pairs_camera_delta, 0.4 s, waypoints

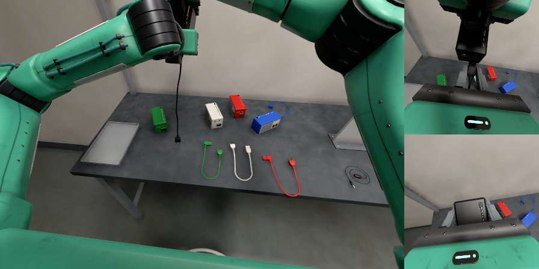R -51 -388 510, 9 -22 97, 99 9 -8, 60. L -57 -247 470, 10 -35 93, 99 9 -7, 21. Camera 611, 0 -67 -74

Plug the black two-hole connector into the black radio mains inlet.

R: position x=+0 y=+0 z=-1 rotation rx=-0.1 ry=+0.0 rz=+0.0 grip=-10 | L: position x=+2 y=-8 z=+2 rotation rx=+0.1 ry=+0.0 rz=+0.0 grip=-21
